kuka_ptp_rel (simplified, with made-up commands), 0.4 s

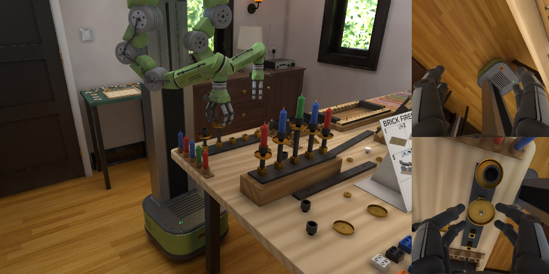R joints -32 -35 69 77 122 145 -33, 359 -23 139, 1 -1 -100, -99 -12 -1, 54, tips 18 -35 146, 18 35 146, -18 35 146, -18 -35 146. L joints 80 -47 69 88 55 -142 110, 128 464 127, 0 0 -100, 70 -71 0, 126, tips 18 74 147, 18 -74 147, -18 -74 147, -18 74 147. Torso joints 742. Base. Camera 1305 -827 599, -73 56 -40, 61 79 -2

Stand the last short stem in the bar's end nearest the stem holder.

R: PTP_REL {A1 -8.27, A2 9.53, A3 2.64, A4 -11.91, A5 -0.93, A6 1.37, A7 -9.51}
R: GRIP(54.7)
R: SET_middle({middle_x 0.0, middle_y -0.2, middle_z 1.0})
L: PTP_REL {A1 -0.04, A2 0.07, A3 0.01, A4 -0.09, A5 -0.01, A6 -0.01, A7 0.04}
